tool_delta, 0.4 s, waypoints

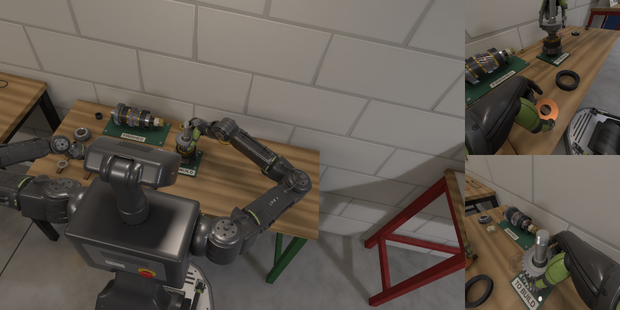R -64 971 788, -51 85 -11, -25 -2 97, 53, tips 14 -1 125, 14 90 126, 6 45 63, -10 43 56, -22 41 51. L -332 1070 673, 39 86 -34, -66 1 -75, 41, tips 15 -9 124, 15 -86 125, 6 -44 74, -10 -40 66, -21 -39 60. Base. Camera 1895, 9 80 59, 99 -12 0

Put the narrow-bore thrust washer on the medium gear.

R496498507500500500485t505541497i504460494m500500500r500500500l501500501 L490500518500500500499t500500500i500500500m500500500r500500500l500500500
